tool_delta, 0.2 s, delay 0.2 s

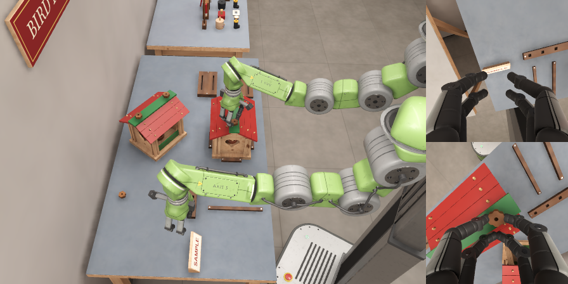R 85 1025 936, 0 100 0, -60 0 -80, 19, tips 18 -18 146, 18 17 146, -18 4 146, -18 -6 146. L -88 1003 483, 0 100 0, 31 0 95, 34, tips 18 25 146, 18 -25 147, -18 -25 147, -18 25 147. Base. Camera 1254, 1 78 62, 100 -1 0

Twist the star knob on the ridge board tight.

R502493500500500550485t500523489i500466482m500465475r500535476 L500500500500500500501i500500500m500500500r500500500 B500500500
